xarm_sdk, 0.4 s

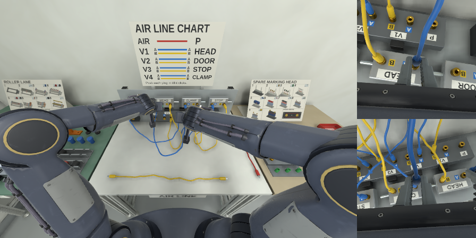R 513 -39 213, 74 9 -66, 1 99 15, 14. L 619 122 195, 74 -5 -67, 0 100 -8, 14. Base. Camera 57 0 626, 74 -1 -67, -1 -100 0
right.set_servo_cartesian([512.5, -38.9, 213.3, 167.6, 47.4, 170.0])
right.set_gripper_position(109)
left.set_servo_cartesian([619.0, 122.3, 194.9, -173.2, 47.8, -174.9])
left.set_gripper_position(109)
base.move(0.0, 0.0, 0.0)

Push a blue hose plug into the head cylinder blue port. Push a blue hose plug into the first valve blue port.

right.set_servo_cartesian([513.2, -37.0, 214.2, 167.6, 47.5, 170.5])
right.set_gripper_position(0)
left.set_servo_cartesian([619.4, 121.7, 193.9, -172.7, 48.0, -175.1])
left.set_gripper_position(0)
base.move(-0.1, 0.0, 0.0)
